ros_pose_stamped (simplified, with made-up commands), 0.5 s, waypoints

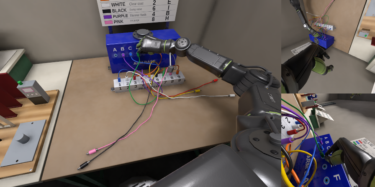R 643 -299 145, 78 15 -60, 21 85 49, 0, tips 14 39 124, 16 52 126, 6 44 71, -10 41 63, -22 40 57. L 635 165 483, 81 2 -59, 38 75 54, 14, tips 15 -26 124, 15 -68 126, 6 -43 74, -10 -40 66, -21 -39 60. Base. Head -26 49. Camera 94 -36 505, 59 -29 -75, -44 -90 0
right_pose: {position: {x: 0.6431, y: -0.2986, z: 0.1448}, orientation: {x: 0.205, y: 0.871, z: 0.185, w: 0.407}}
right_gripper: {position: 0.0000}
right_thumb: {thumb_x: 0.0137, thumb_y: 0.0394, thumb_z: 0.1238}
right_index: {index_x: 0.0165, index_y: 0.0519, index_z: 0.1257}
right_middle: {middle_x: 0.0063, middle_y: 0.0439, middle_z: 0.0712}
right_ring: {ring_x: -0.0097, ring_y: 0.0410, ring_z: 0.0631}
right_little: {little_x: -0.0216, little_y: 0.0397, little_z: 0.0569}
left_pose: {position: {x: 0.6345, y: 0.1647, z: 0.4829}, orientation: {x: 0.312, y: 0.836, z: 0.166, w: 0.420}}
left_gripper: {position: 0.0143}
left_thumb: {thumb_x: 0.0151, thumb_y: -0.0261, thumb_z: 0.1242}
left_index: {index_x: 0.0152, index_y: -0.0676, index_z: 0.1255}
left_middle: {middle_x: 0.0062, middle_y: -0.0432, middle_z: 0.0740}
left_ring: {ring_x: -0.0095, ring_y: -0.0400, ring_z: 0.0658}
left_little: {little_x: -0.0214, little_y: -0.0388, little_z: 0.0598}
base: {forward: 0.0000, left: 0.0000, turn_left: 0.000}
head: {pan: -0.452, tilt: 0.851}

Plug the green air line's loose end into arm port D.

right_pose: {position: {x: 0.6317, y: -0.2946, z: 0.1443}, orientation: {x: 0.205, y: 0.871, z: 0.185, w: 0.407}}
right_gripper: {position: 0.0143}
right_thumb: {thumb_x: 0.0152, thumb_y: 0.0269, thumb_z: 0.1240}
right_index: {index_x: 0.0148, index_y: 0.0673, index_z: 0.1258}
right_middle: {middle_x: 0.0063, middle_y: 0.0440, middle_z: 0.0742}
right_ring: {ring_x: -0.0098, ring_y: 0.0399, ring_z: 0.0654}
right_little: {little_x: -0.0206, little_y: 0.0388, little_z: 0.0595}
left_pose: {position: {x: 0.6341, y: 0.1648, z: 0.4829}, orientation: {x: 0.312, y: 0.836, z: 0.167, w: 0.420}}
left_gripper: {position: 0.0140}
left_thumb: {thumb_x: 0.0159, thumb_y: -0.0254, thumb_z: 0.1244}
left_index: {index_x: 0.0151, index_y: -0.0679, index_z: 0.1253}
left_middle: {middle_x: 0.0063, middle_y: -0.0432, middle_z: 0.0741}
left_ring: {ring_x: -0.0096, ring_y: -0.0400, ring_z: 0.0657}
left_little: {little_x: -0.0214, little_y: -0.0388, little_z: 0.0596}
base: {forward: -0.0001, left: 0.0000, turn_left: 0.000}
head: {pan: -0.450, tilt: 0.851}
